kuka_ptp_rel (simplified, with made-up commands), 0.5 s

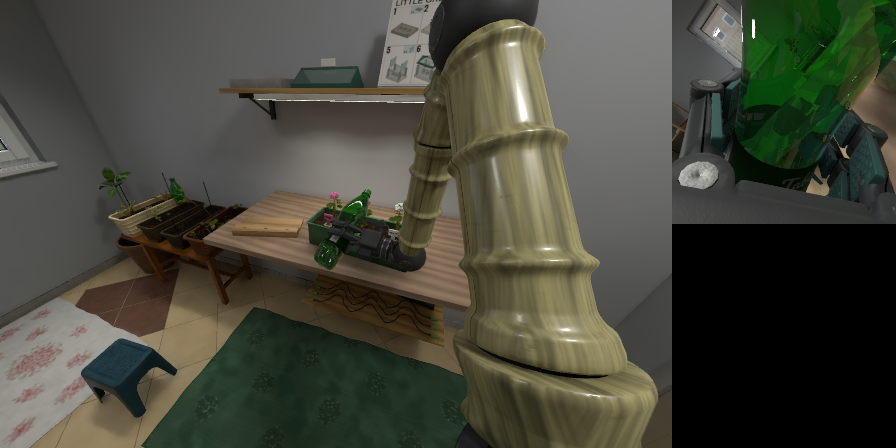R joints 146 16 -26 133 -63 86 -105, 662 -333 172, 85 53 -3, 21 -37 -91, 70. Torso joints 527. Base. Head -28 31. Camera 130 -43 579, 76 -40 -52, -47 -88 0

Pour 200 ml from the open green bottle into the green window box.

PTP_REL {A1 -4.33, A2 2.68, A3 9.27, A4 -2.79, A5 -1.66, A6 -3.47, A7 9.28}
GRIP(64.6)
